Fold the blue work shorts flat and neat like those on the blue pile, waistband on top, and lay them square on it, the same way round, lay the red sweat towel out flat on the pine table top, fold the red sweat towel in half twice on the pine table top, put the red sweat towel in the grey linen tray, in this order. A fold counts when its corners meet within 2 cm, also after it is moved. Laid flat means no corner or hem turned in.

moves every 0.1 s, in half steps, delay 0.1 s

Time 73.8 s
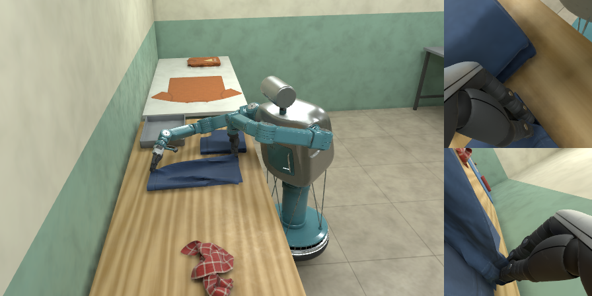C528 R405749662466575443506442419000t519541626i522553627m508549626e473729752 L516751700504587451507451413000t514461625i522451625m503452624e548691642

L502504502498500500500
L502500500
hold
hold
hold
hold
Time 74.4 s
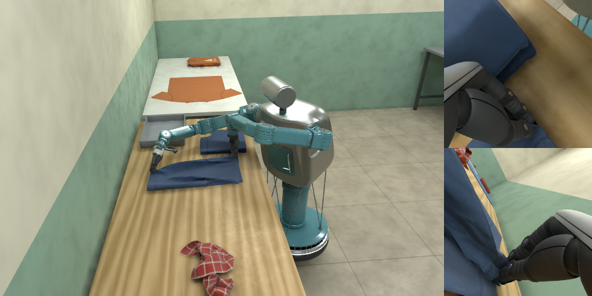C528 R405750662467575442507441420000t519542626i522554627m508549626e473729752 L515752701504586450507449414000t514461625i522451625m503452624e548691643

hold
R504500496512500500500 L500496498512500500500
R508500496524500500500t499528488i497482492m497492495 L500496496524500500500t504476489i497515493m501504497
R504498496530500500500t497506496i499498498m497503498 L500494494532500502500t502493496i499498499m501493499
R500500498532500500500t496492499i499509499m498513500 L500494496532500502500t501508500i499491500m501485501
R500498498534498498500t495487498i498513500m499513500 L500494496532500502500t501512500i498482501m501484501
